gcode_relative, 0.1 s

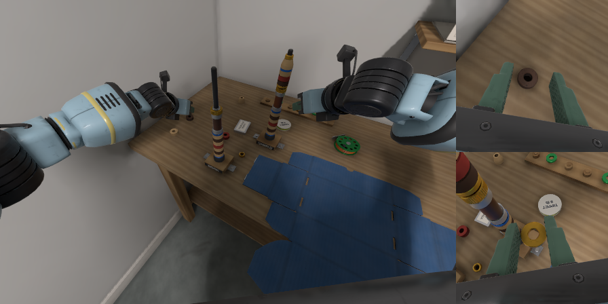R 600 -255 980, 76 5 -65, 8 -100 1, 29. L 786 97 864, 73 -24 -64, -31 -95 0, 43. Base. Head -6 49. Camera 208 -8 1259, 66 -7 -75, -10 -99 0

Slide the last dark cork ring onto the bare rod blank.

T1 G91 G1 X-5.9 Y17.6 Z12.5 A0.1 B0.0 C1.7 S25.7
